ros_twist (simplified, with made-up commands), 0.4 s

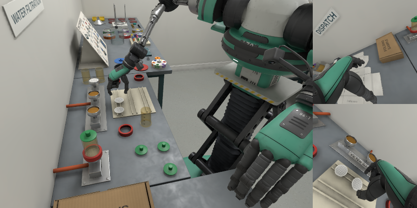R 403 -406 66, 2 0 -100, 95 -30 2, 36, tips 15 12 125, 14 82 125, 6 43 74, -10 40 66, -21 39 60. L 440 270 287, 1 0 -100, -100 0 -1, 96, tips 15 12 123, 21 -106 124, 4 -106 125, -13 -107 122, -28 -104 102. Camera 714 330 585, -48 -64 -60, -82 57 3

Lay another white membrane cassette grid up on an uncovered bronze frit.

right_twist: {linear: {x: -0.001, y: 0.000, z: -0.021}, angular: {x: 0.00, y: 0.00, z: 0.00}}
right_gripper: {position: 0.036}
right_thumb: {thumb_x: 0.000, thumb_y: 0.000, thumb_z: 0.000}
right_index: {index_x: 0.000, index_y: 0.000, index_z: 0.000}
right_middle: {middle_x: 0.000, middle_y: 0.000, middle_z: 0.000}
right_ring: {ring_x: 0.000, ring_y: 0.000, ring_z: 0.000}
right_little: {little_x: 0.000, little_y: 0.000, little_z: 0.000}
left_twist: {linear: {x: 0.000, y: 0.000, z: 0.000}, angular: {x: 0.00, y: 0.00, z: 0.00}}
left_gripper: {position: 0.096}
left_thumb: {thumb_x: 0.000, thumb_y: 0.000, thumb_z: 0.000}
left_index: {index_x: 0.000, index_y: 0.000, index_z: 0.000}
left_middle: {middle_x: 0.000, middle_y: 0.000, middle_z: 0.000}
left_ring: {ring_x: 0.000, ring_y: 0.000, ring_z: 0.000}
left_little: {little_x: 0.000, little_y: 0.000, little_z: 0.000}
